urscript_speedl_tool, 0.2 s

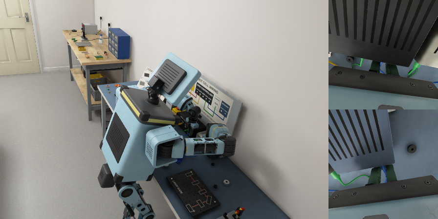R 436 1096 1288, 1 100 0, 48 0 -88, 13. L 332 1096 1483, -1 100 2, 47 2 -88, 13. Base. Camera 1156, 6 52 85, 99 -12 0

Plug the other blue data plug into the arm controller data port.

speedl(in_tool([0.000, 0.000, 0.000, 0.00, 0.00, 0.00]), a=5) # right
rq_move(254) # right
speedl(in_tool([0.000, 0.000, 0.000, 0.00, 0.00, 0.00]), a=5) # left
rq_move(254) # left
set_base([0.000, 0.000, 0.00])
